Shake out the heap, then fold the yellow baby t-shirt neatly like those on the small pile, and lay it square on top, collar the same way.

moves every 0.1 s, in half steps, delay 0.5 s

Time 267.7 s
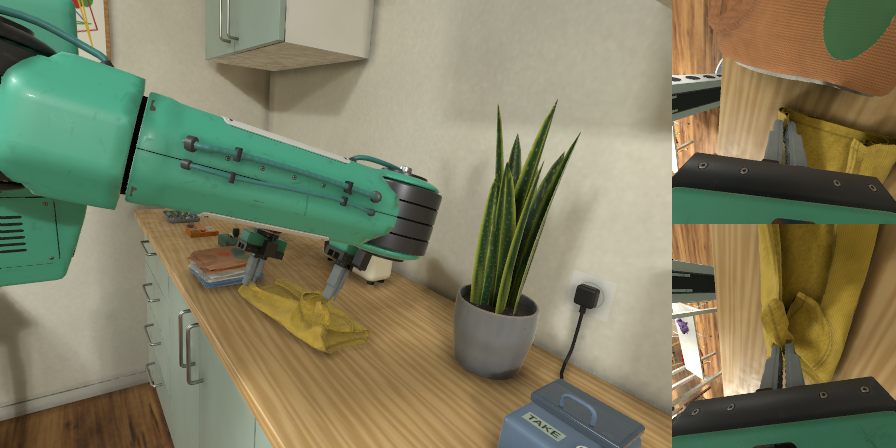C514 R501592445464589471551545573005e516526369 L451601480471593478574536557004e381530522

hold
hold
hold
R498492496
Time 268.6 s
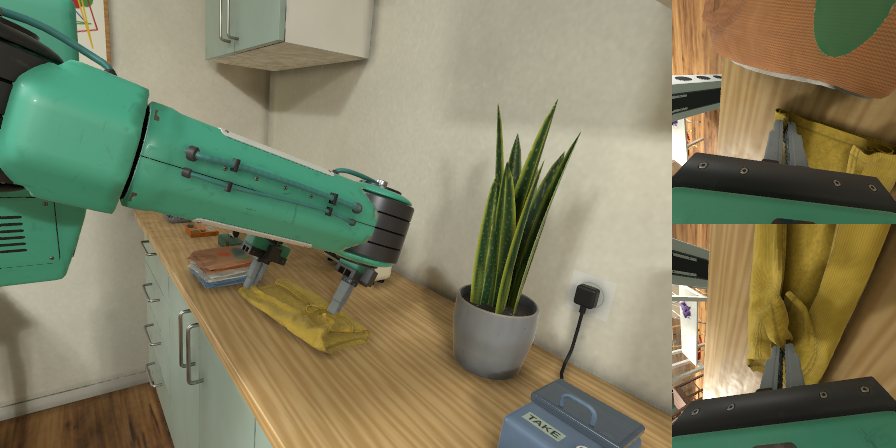C514 R503601447458585467537549579005e510531376 L452604481466591474571542556004e383532521

R474464474502510489500 L498494496
R472466470502512489500 L496494495
R469468466502512489500 L496494495
R467472467503512488500 L498494496
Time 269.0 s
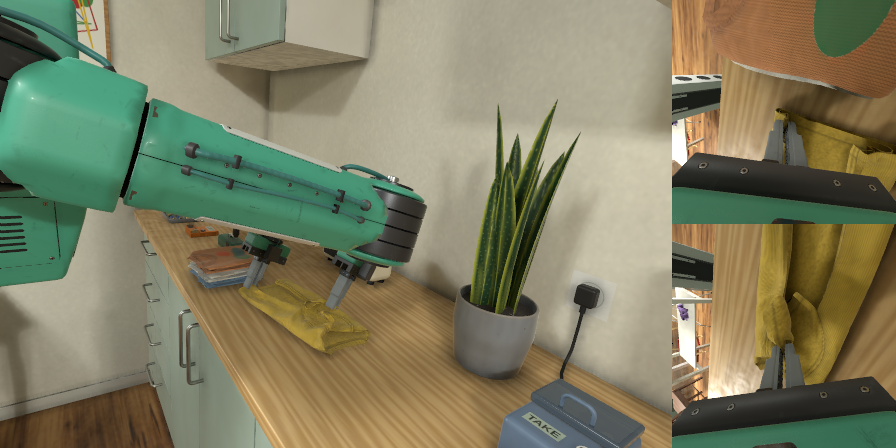C514 R502596445461587469541546579005e514528371 L452603481466591474571542556004e383531521

R465478466503512488500 L497494498
R463484465503512488500 L497494498
R460492463503512488500e512490470 L496494495
R457500463505514489500e510492473
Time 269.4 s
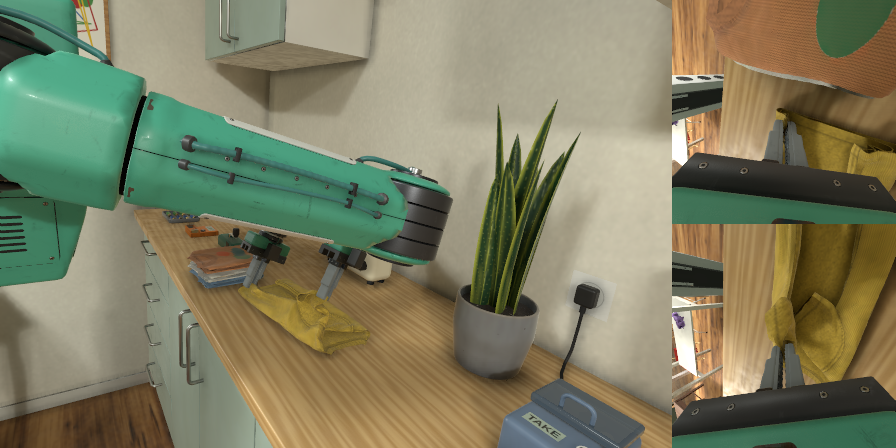C514 R497589441466590473550541576005e519524363 L452603480466591474571542556004e383531521

R457506463505512489500 L498496496
R464508470504510490500
R483508487499504497500
R504508500497498505500 L500498500
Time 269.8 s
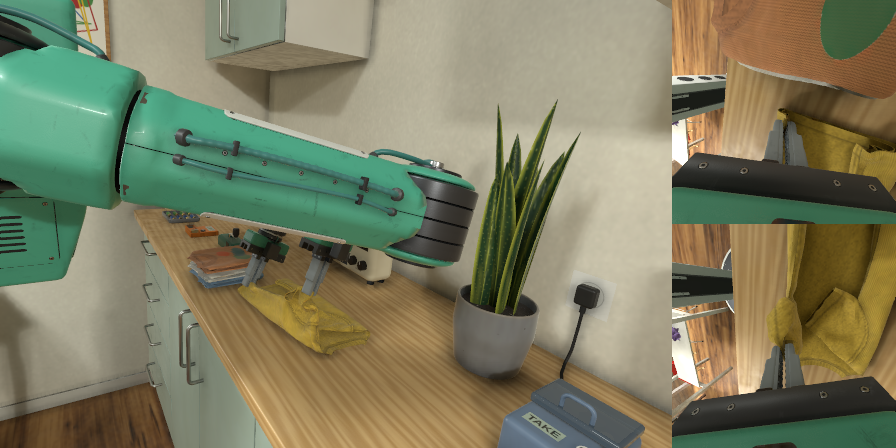C514 R489584434472594478560534572005e523522355 L451602480466591474571542556004e382531521

R524506515493492515500 L503498502499498502500
R535506523492488521500 L506498502497498505500
R541506529489484524500 L506500502497500505500
R541508529489484524500 L506500502495500504500
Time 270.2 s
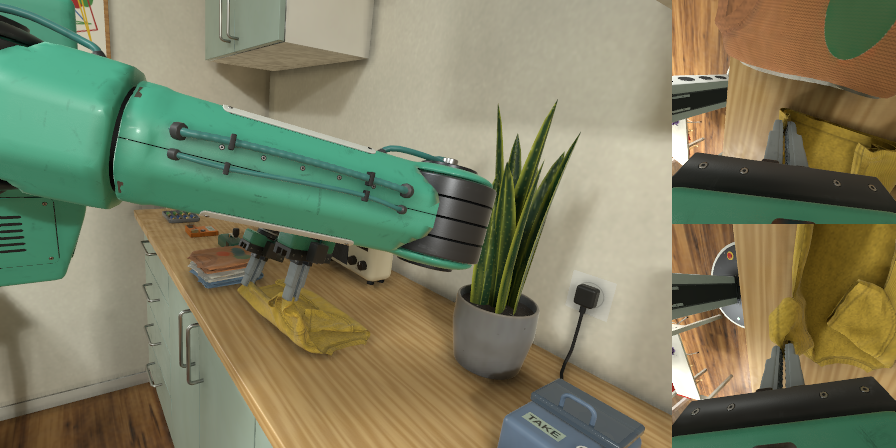C514 R481585427479596484569527567005e525520349 L451601480466591474571542556004e382531522

R538514526492486523500 L503500502495500504500
R534522521494486520500 L502500501498500503500
R529530518494486520500 L504500500498500503500
R525534516495488518500 L504502500498500503500
